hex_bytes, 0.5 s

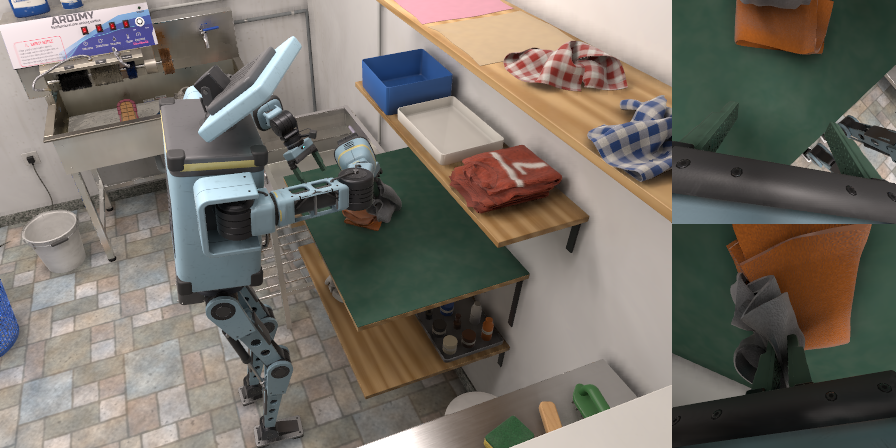R 71 1127 1531, 34 94 6, -83 27 49, 10. L -135 1096 1602, 45 85 -29, -54 0 -84, 101. Base. Camera 2092, -3 64 77, 100 5 0

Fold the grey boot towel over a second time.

7F28368B4790A6970BEF1800800800800800800154800800800
